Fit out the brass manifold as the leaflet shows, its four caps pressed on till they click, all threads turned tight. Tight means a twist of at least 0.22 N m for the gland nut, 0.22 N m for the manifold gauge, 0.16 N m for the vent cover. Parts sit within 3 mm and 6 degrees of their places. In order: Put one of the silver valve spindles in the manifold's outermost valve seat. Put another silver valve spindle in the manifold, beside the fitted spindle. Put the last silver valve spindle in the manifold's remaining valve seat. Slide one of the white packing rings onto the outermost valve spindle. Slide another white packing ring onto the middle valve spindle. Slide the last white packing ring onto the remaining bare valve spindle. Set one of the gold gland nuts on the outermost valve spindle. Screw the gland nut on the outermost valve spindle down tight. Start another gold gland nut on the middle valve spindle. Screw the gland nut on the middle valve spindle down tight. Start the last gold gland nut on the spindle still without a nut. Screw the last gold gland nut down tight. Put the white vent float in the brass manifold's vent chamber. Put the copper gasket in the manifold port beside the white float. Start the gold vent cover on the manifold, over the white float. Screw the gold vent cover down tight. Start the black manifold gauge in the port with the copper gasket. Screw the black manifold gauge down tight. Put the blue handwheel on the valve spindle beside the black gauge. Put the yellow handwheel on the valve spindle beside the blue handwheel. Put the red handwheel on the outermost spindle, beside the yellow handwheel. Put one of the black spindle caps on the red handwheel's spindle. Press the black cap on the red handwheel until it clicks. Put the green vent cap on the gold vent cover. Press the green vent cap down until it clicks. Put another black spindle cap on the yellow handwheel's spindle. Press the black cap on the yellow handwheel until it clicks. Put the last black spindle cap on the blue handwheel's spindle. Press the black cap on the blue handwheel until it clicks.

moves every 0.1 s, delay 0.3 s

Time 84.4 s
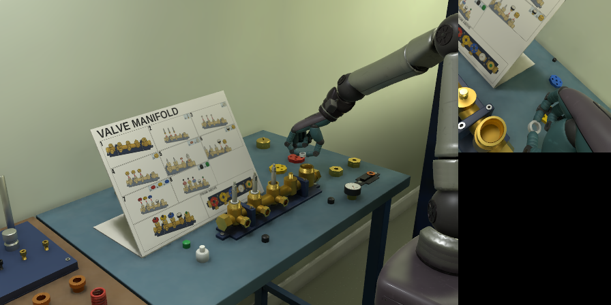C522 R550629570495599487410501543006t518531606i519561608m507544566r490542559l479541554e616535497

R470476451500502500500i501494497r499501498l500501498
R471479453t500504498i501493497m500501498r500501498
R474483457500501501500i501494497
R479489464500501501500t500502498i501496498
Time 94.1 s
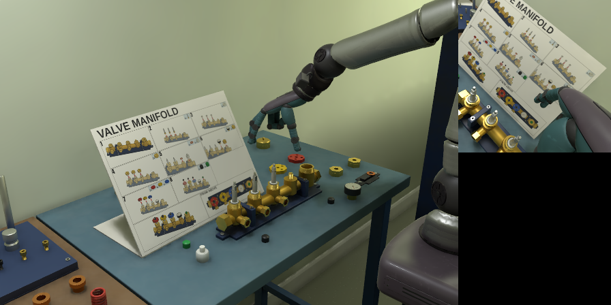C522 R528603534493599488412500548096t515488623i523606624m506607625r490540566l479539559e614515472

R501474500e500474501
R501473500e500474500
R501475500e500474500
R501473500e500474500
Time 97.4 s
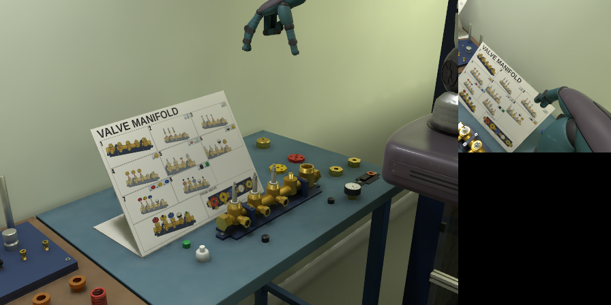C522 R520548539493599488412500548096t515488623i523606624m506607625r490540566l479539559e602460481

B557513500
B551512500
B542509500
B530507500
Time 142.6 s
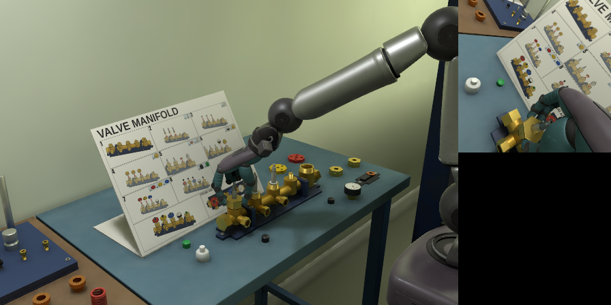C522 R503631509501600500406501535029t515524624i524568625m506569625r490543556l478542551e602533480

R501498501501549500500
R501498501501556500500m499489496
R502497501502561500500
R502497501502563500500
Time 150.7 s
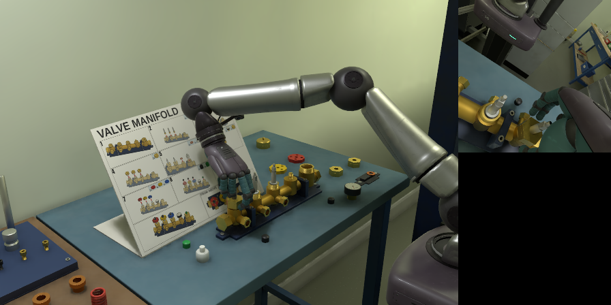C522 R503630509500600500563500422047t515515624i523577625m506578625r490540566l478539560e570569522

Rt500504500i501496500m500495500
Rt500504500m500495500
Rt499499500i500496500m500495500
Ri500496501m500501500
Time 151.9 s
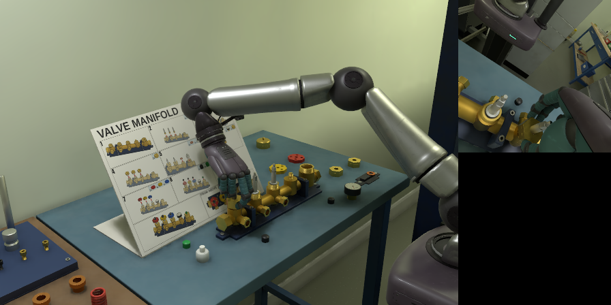C522 R503631509500600500563500422029t515524624i523568625m506568625r490540563l479539557e570569522

R501498500499524500500t502531489m500483493r500500497l500500498
R501498500499534501500
R501498500499547501500r500501498l500501498
R501498499500558501500
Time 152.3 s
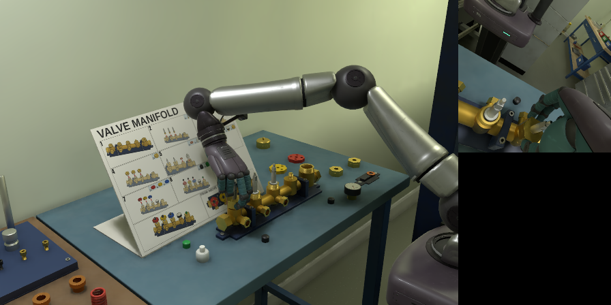C522 R503631509500600501551500414029t515524624i523568625m506568625r490540560l479539555e572567523

R501498499499565500500
R501498500499567500500r499501498l500501498
R500498500499567501500
R500498500500567501500
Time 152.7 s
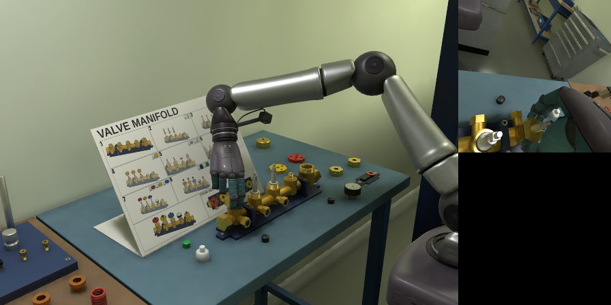C522 R503631509500600501500501400028t515524624i523567625m506568625r490541558l479540553e582561525

R500498500500567501500i498485496r500502499
R501498501500565502500
R501498501500559502500
R501498501501553501500
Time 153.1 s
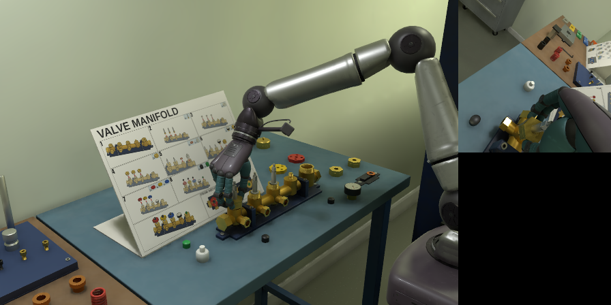C522 R503631509502600500421502439028t514524624i523567625m506568625r490542556l478541551e600543511

R501498501501547501500
R501498501501542501500
R501498501500539502500
R501498501500537501500
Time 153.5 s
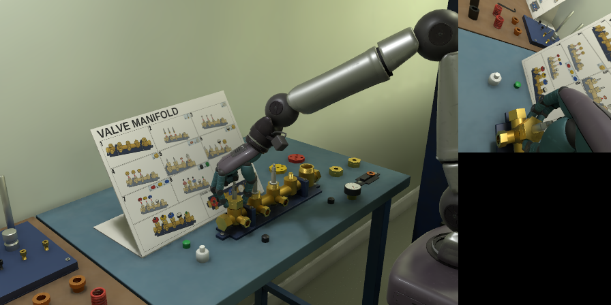C522 R503631509502600500400502502028t514525624i523567625m506568626r490543555l478541551e603534491

R501498501500537501500
R501498501501539500500
R502498501501541501500
R502498501501544501500
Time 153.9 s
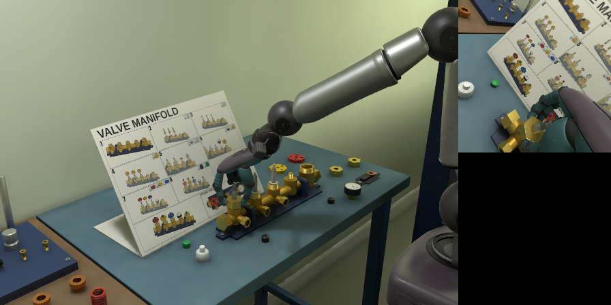C522 R503631509501600499411501546028t514525624i523567625m506568626r490543555l478541551e601533478

R502498502501552501500
R502498502501557500500
R502497501502555500500
R502497501502546500500
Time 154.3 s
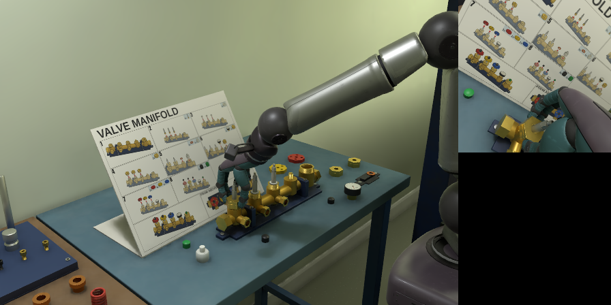C522 R503631509500600499446501584028t514525624i523567625m506568626r490543555l478541551e594534469

R502497501501535500500
R502497501500527500500
R503497501500523500500m499482492l500501500
R503498501500521500500
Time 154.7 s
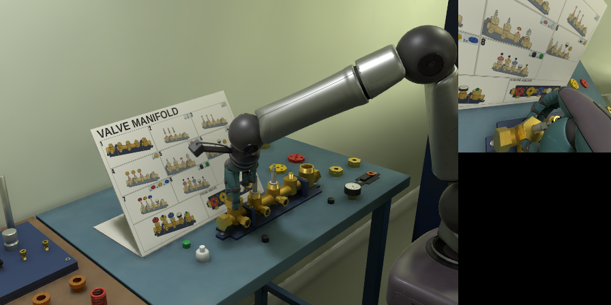C522 R503631509500600500497500600028t514525624i523567625m506568626r490543555l478541551e585538464

R503498500500521500500
R503497500500521500500
R503497500500521500500
R503497500500521499500
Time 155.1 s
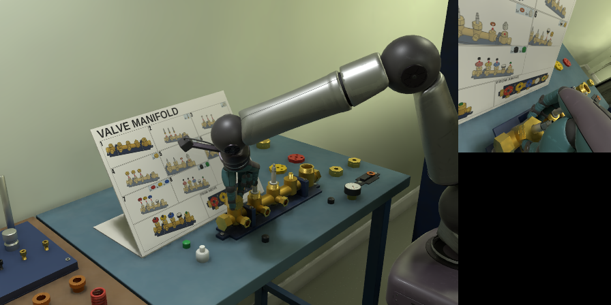C522 R503631509500600500528500596028t514525624i523567625m506568626r490543555l478542551e577543462

R503498500500521499500
R503498500500521500500
R503497500500522500500
R503497500499522500500
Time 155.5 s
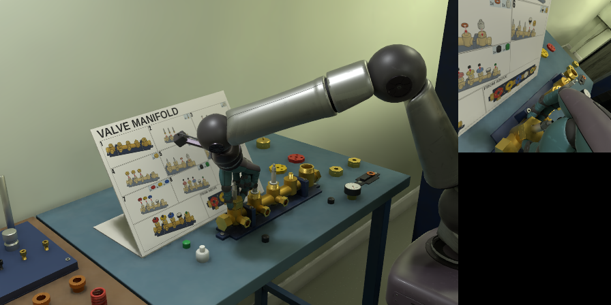C522 R503631509500600500551500586028t514525624i523567625m506568626r490543555l478542551e571546461

R503497500499521499500
R503497500499521499500
R503497500500521499500t506530490i498486496m499481491
R503497500500522500500
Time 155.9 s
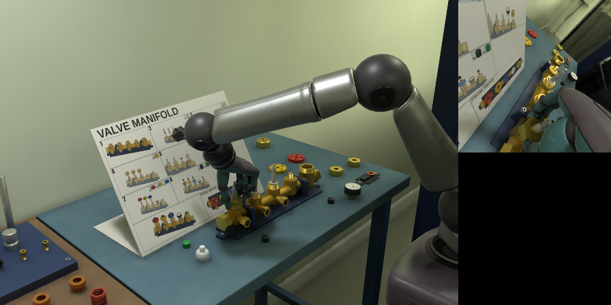C522 R503631510500600500571500570028t513525624i523567625m506568626r490543555l478542551e565550462

R503498500499522500500
R503498500499522500500
R502498500499521500500t509530489m501484492
R502498500499520500500
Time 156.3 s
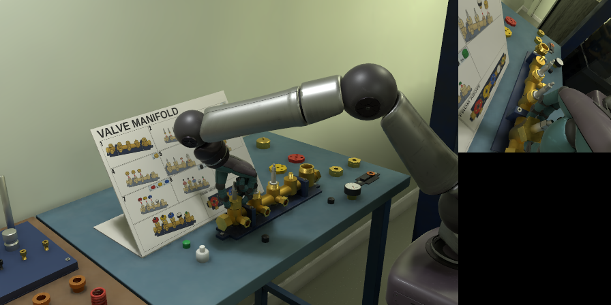C522 R503631509500600501586500550026t511525624i524567625m505566625r490543555l478542551e561555463

R502498500499516500500
R502498500499512500500t512530489i497486495
R502498500499509501500
R502498500499508501500
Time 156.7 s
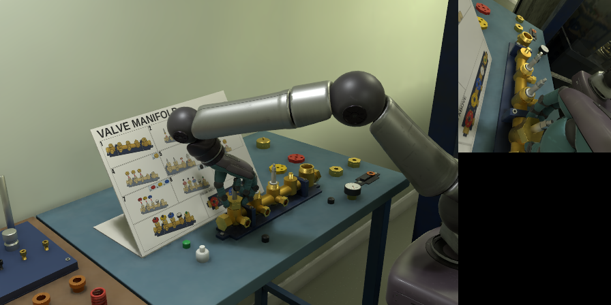C522 R503631509500600501595499531026t509525623i525566625m506566625r490543555l478542551e558558465

R501498502499508501500t513530489
R501497502499507500500
hold
Rt515531489
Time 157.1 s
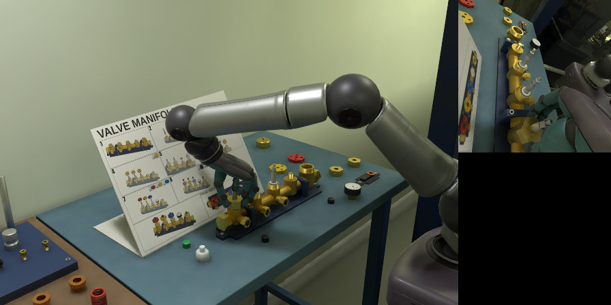C522 R503631509500600501598500521026t510525623i524567625m506566624r490543555l478542551e556559467

R501497502500502501500
hold
Rt516531488
R502499500500500500500
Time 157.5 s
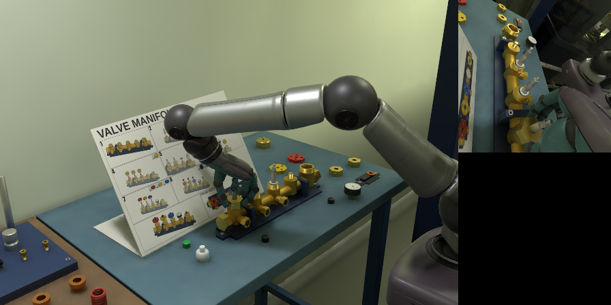C522 R503631509501600500599499517026t510525623i524566625m506566624r490543555l478542551e555560468

hold
Rt517531488i497485495
hold
Ri497484495m499487495
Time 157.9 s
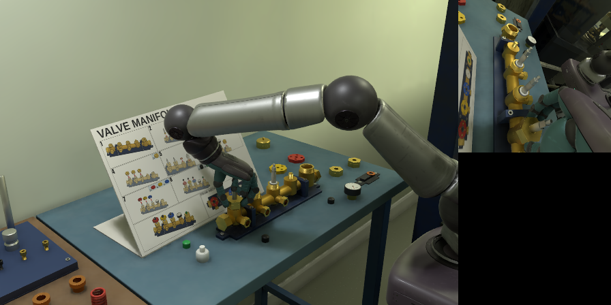C522 R503631508501600500599499517026t512525624i524567625m506565624r490543555l478542551e555560467

Rt512527491i497486496m499489495
R501498503500500501500t506511498i499494499m500495499
R501497504500498501500t500499500i500501500m501501500
R501497504500492501500t500497500i500503500m501503500
R501498504500484501500t501496500i500505500m501505500
R501499502500470501500t503492500i500510500m500511500r500498504l501498502
R501500501500457501500t504493500i500507500m500512500l500499503
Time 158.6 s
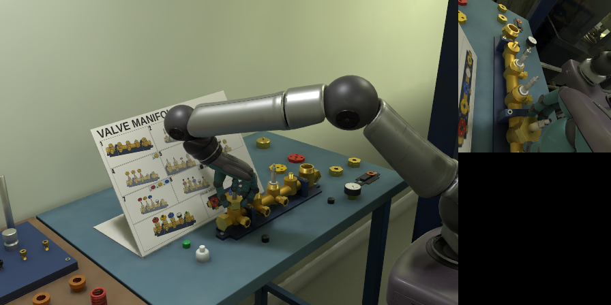C522 R503631509501600500598499519029t511523624i524569626m506566624r490543555l478542551e556560467

R501499500500447500500t504495500m500508500r500498507l501498505
R501499499500443500500t502500501i499500500m500502501r500500504l500499504
R501499499500442500500m500499501r500500504
R500500499500441500500l500500502
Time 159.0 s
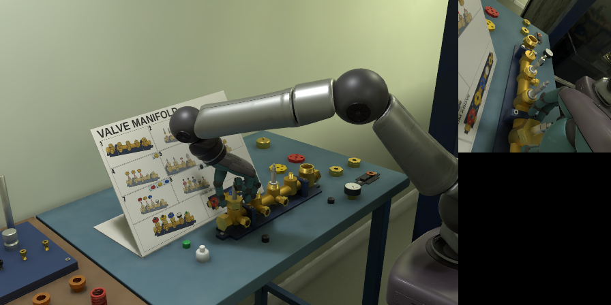C522 R503631510500600500588500547046t513515624i524577626m506576624r490541559l478541553e560555464

R500499499500441500500t500501500m500499500r500500502
R501499499500441500500r500500502l501500502
R501499498500442501500
R501500498500442501500r500499501
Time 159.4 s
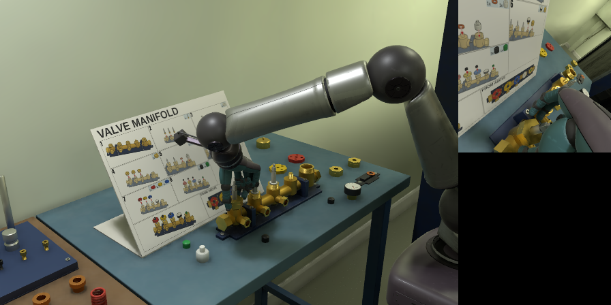C522 R503631510500600500530500595047t515515625i523577626m506578625r490541564l478540557e578542462

R501500499500449501500l500499501
R501499499501459501500
R501499499501474501500
hold
